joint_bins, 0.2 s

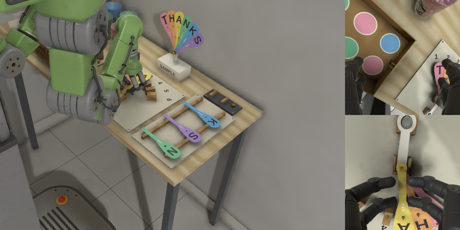R joints -32 -7 36 82 125 141 59, 415 9 809, 1 0 -100, -14 99 0, 16, tips 18 -17 130, 18 15 131, -18 15 131, -18 -16 131. L joints 9 -28 44 114 122 152 -122, 405 232 912, 28 -3 -96, 59 -78 20, 126, tips 18 74 147, 18 -74 147, -18 -74 147, -18 74 147. Torso joints 700. Base. Camera -287 -766 1671, 57 45 -68, 68 -72 9

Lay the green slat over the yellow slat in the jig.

128 128 128 128 128 128 128 41 128 128 128 128 128 128 128 128 128 128 128 128 128 128 128 128 128 128 128 255 128 128 128 128 128 128 128 128 128 128 128 128 128 128 128 128
